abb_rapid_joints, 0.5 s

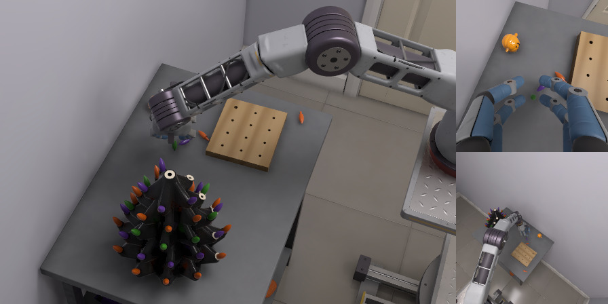R joints -25 59 69 -35 60 -155, 976 174 74, 17 -47 -86, -94 -35 0, 23, tips 18 -20 146, 18 20 146, -18 20 146, -18 -20 146. Torso joints 385. Camera 486 1271 1545, 18 -58 -79, -93 -35 4
MoveAbsJ [-24.6,58.9,69.0,-35.5,60.0,-155.4], vmax, fine, tool0;
g_MoveTo 23.4;
Set_thumb [18.4,-19.8,146.2];
Set_index [18.4,19.6,146.2];
Set_middle [-18.4,20.3,146.1];
Set_ring [-18.4,-19.8,146.3];
Set_torso [385.4];

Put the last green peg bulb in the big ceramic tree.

MoveAbsJ [-24.6,61.2,69.0,-36.3,58.1,-153.8], vmax, fine, tool0;
g_MoveTo 23.0;
Set_thumb [18.4,-19.9,146.2];
Set_index [18.4,19.7,146.1];
Set_middle [-18.4,20.3,146.2];
Set_ring [-18.4,-20.1,146.5];
